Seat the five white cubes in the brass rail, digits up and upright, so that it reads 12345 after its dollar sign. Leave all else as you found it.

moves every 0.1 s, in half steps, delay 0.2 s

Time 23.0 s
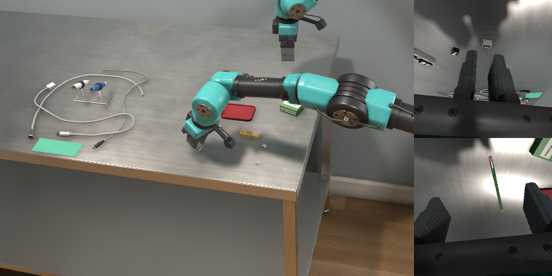C540 R536799703500600501485501401094 L460830635469592526427495432019

hold
hold
L500500500500500500497
hold
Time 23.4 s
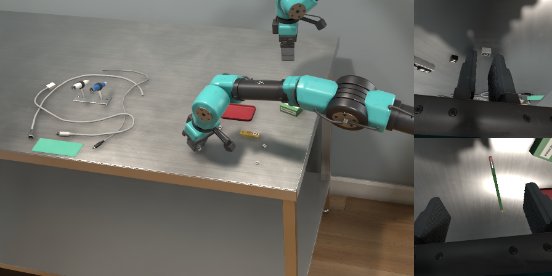C540 R536799703500600501485501401094 L460832635469592526427495432019

L500500500500500500497
hold
L500500500500500500497
hold
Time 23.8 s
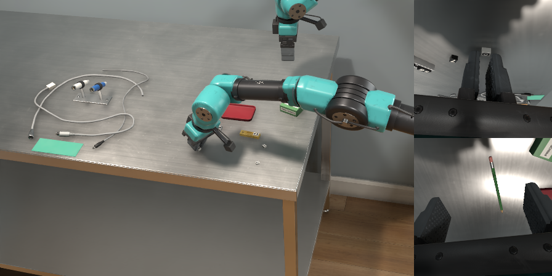C540 R536799703500600501485501401094 L460832635469591526427495432013

L500500500500500500497
hold
hold
hold
